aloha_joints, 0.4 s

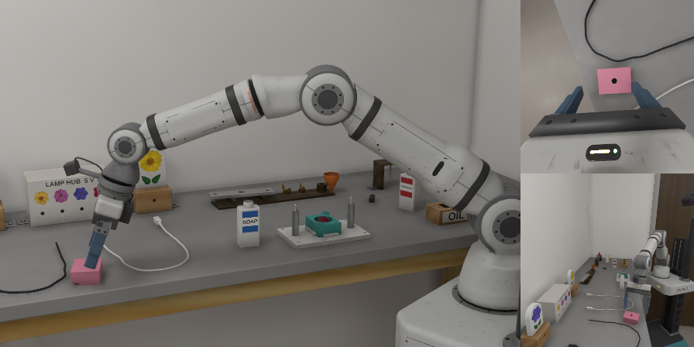R joints -40 50 60 4 50 -11, 639 507 61, 23 26 -94, 76 -65 1, 92. Torso joints 523. Base. Camera -552 1331 613, 65 -71 -27, -74 -68 -1
[-0.705, 0.870, 1.050, 0.063, 0.865, -0.197, 0.83, 0.523, 0.000, 0.000, 0.000]

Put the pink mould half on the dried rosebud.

[-0.704, 0.874, 1.053, 0.065, 0.855, -0.196, 0.83, 0.523, 0.000, 0.000, 0.000]
